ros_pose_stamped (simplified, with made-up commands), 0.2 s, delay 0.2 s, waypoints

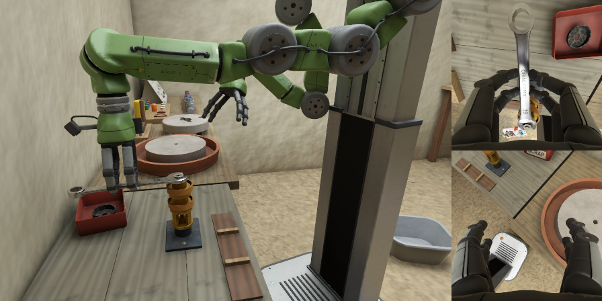R 329 -189 185, 46 34 -82, 50 -86 -9, 126, tips 18 -74 147, 18 74 147, -18 74 147, -18 -74 147. L 671 111 154, 2 9 -100, -15 -98 -10, 12, tips 19 9 143, 18 -19 147, -18 -18 146, -18 11 144. Base. Camera 671 680 425, -35 -87 -36, -93 37 -1
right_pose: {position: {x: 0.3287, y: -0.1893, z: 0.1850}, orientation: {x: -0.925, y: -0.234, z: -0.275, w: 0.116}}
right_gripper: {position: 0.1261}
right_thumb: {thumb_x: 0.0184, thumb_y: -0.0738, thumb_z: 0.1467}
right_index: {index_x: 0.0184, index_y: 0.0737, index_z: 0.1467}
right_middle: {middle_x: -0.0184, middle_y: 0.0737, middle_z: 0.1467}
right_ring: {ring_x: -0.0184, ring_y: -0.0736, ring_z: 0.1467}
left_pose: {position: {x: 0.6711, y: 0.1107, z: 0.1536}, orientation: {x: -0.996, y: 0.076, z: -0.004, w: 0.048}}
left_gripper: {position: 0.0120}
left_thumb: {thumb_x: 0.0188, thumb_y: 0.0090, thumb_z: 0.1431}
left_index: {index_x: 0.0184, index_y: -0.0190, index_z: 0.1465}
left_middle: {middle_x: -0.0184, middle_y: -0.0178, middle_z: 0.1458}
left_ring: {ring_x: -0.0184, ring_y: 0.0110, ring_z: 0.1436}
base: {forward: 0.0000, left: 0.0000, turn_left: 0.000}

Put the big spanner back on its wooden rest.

right_pose: {position: {x: 0.3284, y: -0.1913, z: 0.1848}, orientation: {x: -0.925, y: -0.234, z: -0.276, w: 0.117}}
left_pose: {position: {x: 0.6715, y: 0.1171, z: 0.1556}, orientation: {x: -0.999, y: 0.041, z: -0.002, w: 0.024}}
left_gripper: {position: 0.0000}
left_thumb: {thumb_x: 0.0185, thumb_y: -0.0155, thumb_z: 0.1272}
left_index: {index_x: 0.0184, index_y: 0.0299, index_z: 0.1133}
left_middle: {middle_x: -0.0184, middle_y: 0.0285, middle_z: 0.1138}
left_ring: {ring_x: -0.0184, ring_y: -0.0278, ring_z: 0.1151}
base: {forward: -0.0001, left: -0.0001, turn_left: -0.001}
